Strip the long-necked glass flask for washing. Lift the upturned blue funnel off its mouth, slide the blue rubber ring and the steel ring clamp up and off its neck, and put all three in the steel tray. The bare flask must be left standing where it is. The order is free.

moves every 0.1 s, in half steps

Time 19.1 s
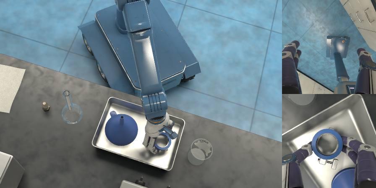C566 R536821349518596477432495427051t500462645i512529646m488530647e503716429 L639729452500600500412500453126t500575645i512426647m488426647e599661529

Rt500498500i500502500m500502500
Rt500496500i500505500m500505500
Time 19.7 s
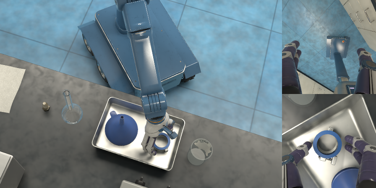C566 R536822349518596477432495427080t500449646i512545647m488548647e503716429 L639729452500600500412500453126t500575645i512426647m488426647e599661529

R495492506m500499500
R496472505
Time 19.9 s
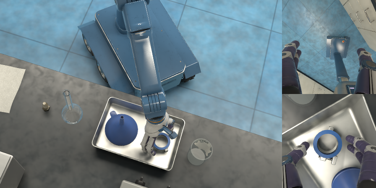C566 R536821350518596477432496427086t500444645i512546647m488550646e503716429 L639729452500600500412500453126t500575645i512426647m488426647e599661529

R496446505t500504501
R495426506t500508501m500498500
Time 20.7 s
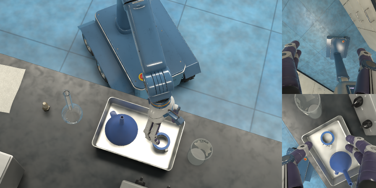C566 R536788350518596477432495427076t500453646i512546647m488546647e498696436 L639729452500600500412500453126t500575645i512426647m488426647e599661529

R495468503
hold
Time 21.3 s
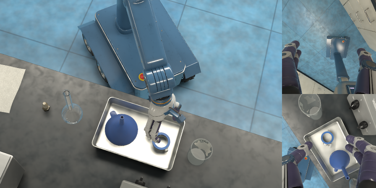C566 R536785349518596477432495427076t500453646i512546647m488546647e498694437 L639729452500600500412500453126t500575645i512426647m488426647e599661529

R496496505
hold
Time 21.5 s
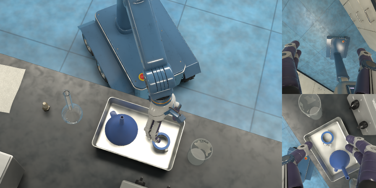C566 R536784350518596477432495427076t500453646i512546647m488546647e498694437 L639729452500600500412500453126t500575645i512426647m488426647e599661529

hold
hold
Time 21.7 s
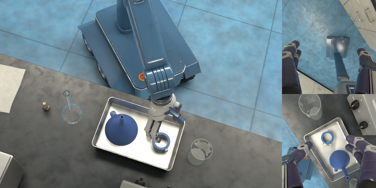C566 R536784349518596477432495427076t500453646i512546647m488546647e498694437 L639729452500600500412500453126t500575645i512426647m488426647e599661529

hold
R493498505
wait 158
done
